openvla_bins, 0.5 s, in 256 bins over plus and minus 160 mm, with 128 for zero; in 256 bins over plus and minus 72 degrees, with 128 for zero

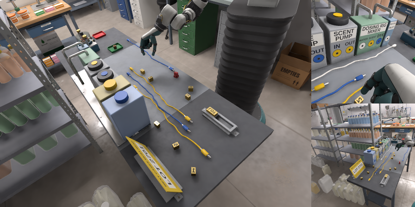R -40 -283 992, 0 92 40, -95 -12 29, 24, tips 15 19 124, 15 74 125, 6 43 75, -10 40 66, -21 39 60. Base. Camera 685, -14 -66 -74

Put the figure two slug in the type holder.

113 149 173 121 151 166 64 128 128 128 128 128 128 128 128 128 128 128 128 128 128 128 128 128 128
